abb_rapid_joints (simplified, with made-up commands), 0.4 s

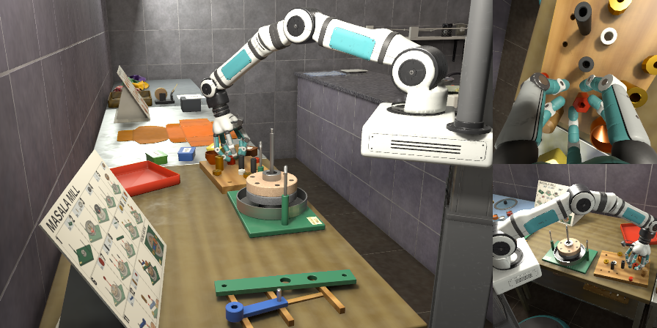R joints 13 66 60 -6 72 -16, 656 -168 911, -31 -3 -95, 95 9 -31, 43, tips 0 -28 146, 25 -8 145, 20 22 146, -20 23 147, -24 -8 145. Torso joints 777. Base. Camera 12 1288 1375, 37 -88 -30, -93 -38 -1
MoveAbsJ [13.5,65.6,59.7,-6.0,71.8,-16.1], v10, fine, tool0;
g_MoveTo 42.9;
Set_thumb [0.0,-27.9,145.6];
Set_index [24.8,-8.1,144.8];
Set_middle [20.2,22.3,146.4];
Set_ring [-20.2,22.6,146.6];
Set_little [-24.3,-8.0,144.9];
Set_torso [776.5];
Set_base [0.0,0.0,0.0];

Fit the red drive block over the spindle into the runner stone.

MoveAbsJ [11.9,57.3,67.5,-7.0,72.0,-19.0], v150, fine, tool0;
g_MoveTo 27.9;
Set_thumb [0.0,-27.1,145.4];
Set_index [24.6,-7.6,144.5];
Set_middle [15.0,20.5,145.0];
Set_ring [-15.8,21.4,144.5];
Set_little [-24.2,-7.4,144.6];
